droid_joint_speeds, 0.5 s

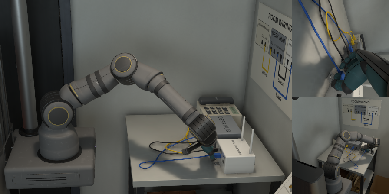R joints -11 56 -50 82 -91 -83 23, 573 -67 31, 43 3 -90, 2 100 4, 7, tips 14 25 90, 15 53 92, 6 37 62. Torso joints 517. Base. Camera 220 -1265 767, 9 92 -39, 100 -9 2

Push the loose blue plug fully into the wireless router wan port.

[-0.32, -0.45, -0.24, 0.47, -0.17, 0.11, 0.10, 0.64, -0.003, -0.028, 0.001, -0.004, 0.026, -0.001, 0.000, 0.000, 0.000, 0.000, 0.000, 0.000, 0.000]
